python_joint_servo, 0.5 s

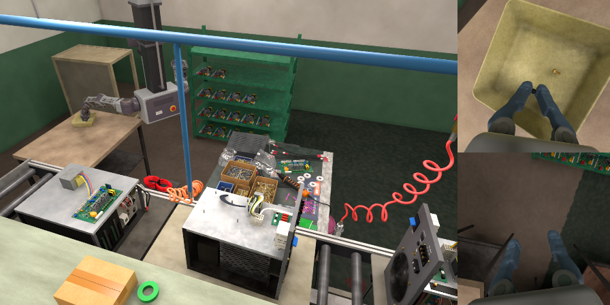R joints 125 16 -40 67 -36 -45 23, 464 -470 173, 12 -7 -99, -48 -88 0, 43. L joints 91 26 29 32 25 -25 -72, 594 429 47, 46 16 -88, -28 -91 -31, 5. Torso joints 418. Base. Camera -1864 808 1323, 63 -50 -59, -61 -79 1
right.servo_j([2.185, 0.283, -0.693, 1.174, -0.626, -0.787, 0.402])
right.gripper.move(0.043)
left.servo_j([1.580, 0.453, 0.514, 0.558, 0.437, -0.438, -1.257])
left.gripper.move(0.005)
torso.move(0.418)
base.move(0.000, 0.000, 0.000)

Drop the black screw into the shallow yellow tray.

left.servo_j([1.542, 0.441, 0.513, 0.522, 0.415, -0.441, -1.245])
left.gripper.move(0.001)
